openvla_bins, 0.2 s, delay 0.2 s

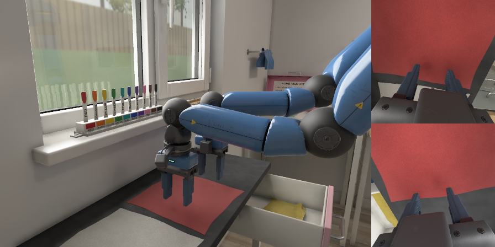R 80 158 830, 0 97 24, -84 -13 53, 53. L -22 192 681, -1 97 24, 84 14 -53, 53. Base. Camera 1163, 0 -97 -23

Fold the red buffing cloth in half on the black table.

122 134 128 128 128 128 144 122 134 128 128 128 127 144 128 128 128
